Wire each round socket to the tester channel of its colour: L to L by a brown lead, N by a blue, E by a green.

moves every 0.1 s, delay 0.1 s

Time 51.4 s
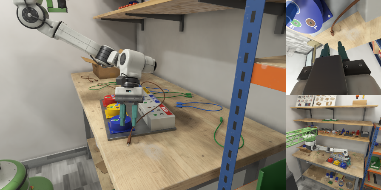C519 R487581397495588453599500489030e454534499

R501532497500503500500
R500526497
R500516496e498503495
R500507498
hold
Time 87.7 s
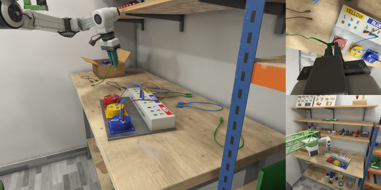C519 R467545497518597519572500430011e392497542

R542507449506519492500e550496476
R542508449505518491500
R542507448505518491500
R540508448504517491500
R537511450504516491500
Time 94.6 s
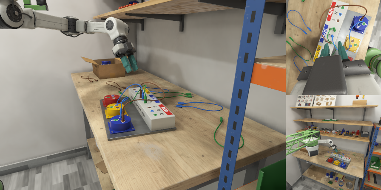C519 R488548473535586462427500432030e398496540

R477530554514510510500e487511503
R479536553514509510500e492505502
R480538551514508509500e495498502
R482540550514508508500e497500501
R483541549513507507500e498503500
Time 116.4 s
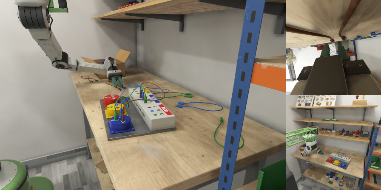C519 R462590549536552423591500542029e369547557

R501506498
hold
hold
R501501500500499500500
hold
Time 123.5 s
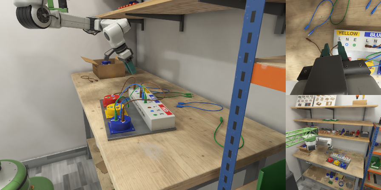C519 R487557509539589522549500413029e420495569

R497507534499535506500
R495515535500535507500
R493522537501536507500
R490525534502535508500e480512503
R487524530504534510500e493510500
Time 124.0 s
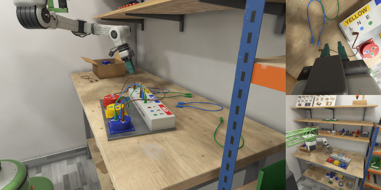C519 R485563529532595493480500402029e398498577

R484518519507533513500e507498499
R481510511510531514500e517492497
R480503505514530515500e523492495
R481499503516529515500e525498493
R485496503518528514500e526498492
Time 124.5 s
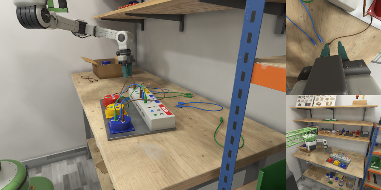C519 R476571539504600496429500429029e401498577

R488496505520528512500e527495491
R493495507521528510500e525496491
R498495508522528508500e522501491
R503494507523528505500e521499491
R506494506523528503500e520496491
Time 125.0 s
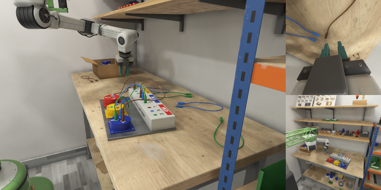C519 R471569542491593534403500474029e413497572

R509495504521525501500e517497492
R511498502518522499500e514498493
R509500500513516499500
R505501500508509499500
R503501500503504499500
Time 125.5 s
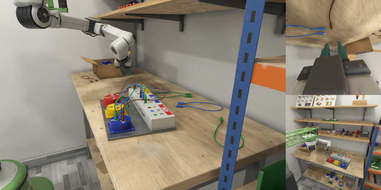C519 R476568544511575565401500517029e422495568

R501500500
R500499500500500500500
hold
R499501501
R500511506
R500523511
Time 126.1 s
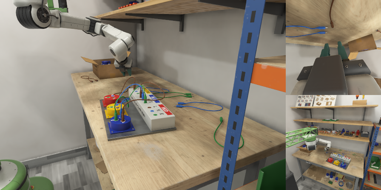C519 R476568544514573566402500521029e423495568

R501535512
R500542511
R500541510500501500500
R501534508
R501524506
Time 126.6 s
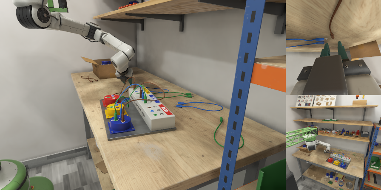C519 R477586550514573567402500521029e420504567

R501514504500500500471
R500506502
R500502500
hold
hold
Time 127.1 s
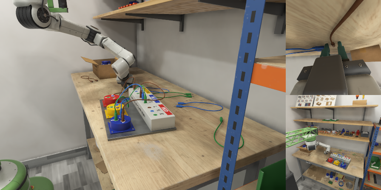C519 R477593552514573567402500521025e420508566

hold
hold
R499501500
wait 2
R499495500
R498488500
R497474497498499500500
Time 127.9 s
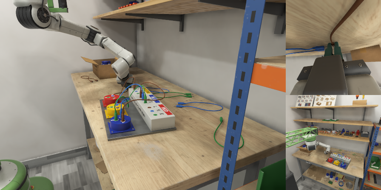C519 R477593552514573567402500521011e420508567

R494464493496497500500
R486461483491493501500
R476465472486489502500
R466476460480485502500e487493507
R460486451476482502500e484500507
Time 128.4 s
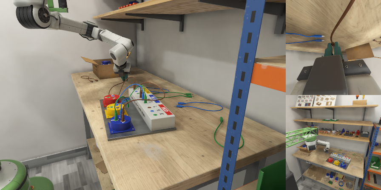C519 R471576545508581558401501512011e415501571

R458492444473480500500e475517507
R459495441472479498500e467533505
R466497438471479496500e466541500
R475497435472479494500
R487496432473479491500
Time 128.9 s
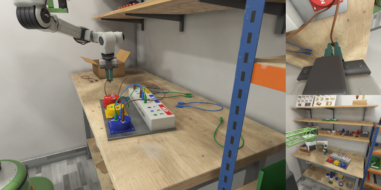C519 R451571516497599514403501476011e402511573

R500494430473478489500
R512494431474479487500
R522493433476479485500
R529492435477479483500
R532492437479480481500
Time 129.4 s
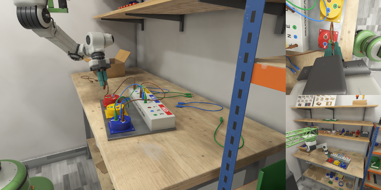C519 R453568480522593470420500441011e394538562

R529498445482482482500
R523506454486485484500
R518513468491489488500
R514518479496494493500
R509517489499498497500
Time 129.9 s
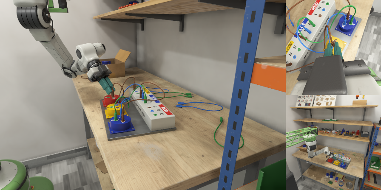C519 R466569454557570458441499419011e390559543

R506511494
R503505498500500500500
hold
hold
R503502500
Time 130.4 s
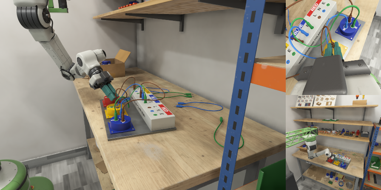C519 R469574450560568458443500418011e389561540

R505504499
R504505499
R501505500
R500505500
R500506500
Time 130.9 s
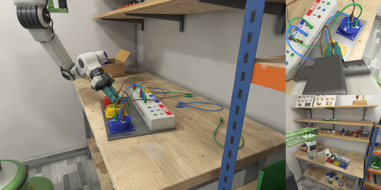C519 R471576450560568458442500418011e390561540

R500506500
R499505501
R500503500
hold
hold
R500507500
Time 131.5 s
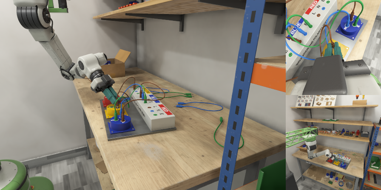C519 R471578450560568458442500418011e389561540

R500511500
R500512500
R500512500
hold
hold
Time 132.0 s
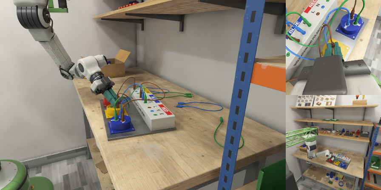C519 R471580450561567457442500418011e387560541

R500503500
R500499501
R500498500
hold
hold
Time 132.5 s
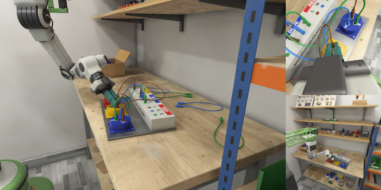C519 R471580450560568458442500418011e388561541

R499498500500500500510
R499498501500500500508
hold
hold
R500500500
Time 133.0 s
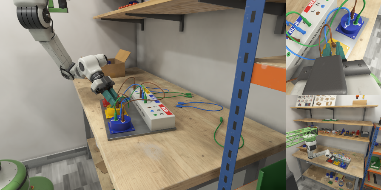C519 R471580451560568458442500418019e389561541

hold
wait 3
R500501499e495497498
Re494492499
Re495486501
Re495483503
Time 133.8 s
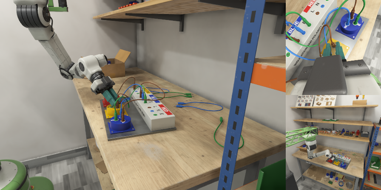C519 R471580450559568458442500418019e387559540

Re495481502
Re496481502
Re497482502
R500499501e497484501
Re498487501
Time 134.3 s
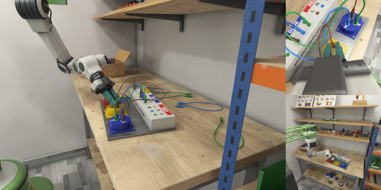C519 R471580450559568458442500418019e386550541

hold
hold
hold
hold
hold
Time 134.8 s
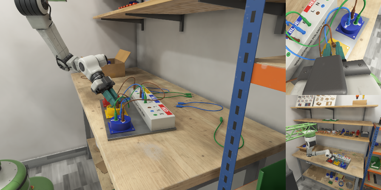C519 R471580450559568458442500418019e385546541

R496495502
R492488505500500500503
R489476507
R489465508500500500508
R492453507
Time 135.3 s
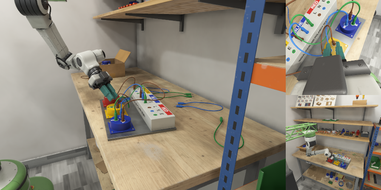C519 R467573453559568458442500418022e384545544

R494447508501500501503
R494454515503501504500e512494502
R492467526505501508500
R488485541509502512500
R484500554512503515500
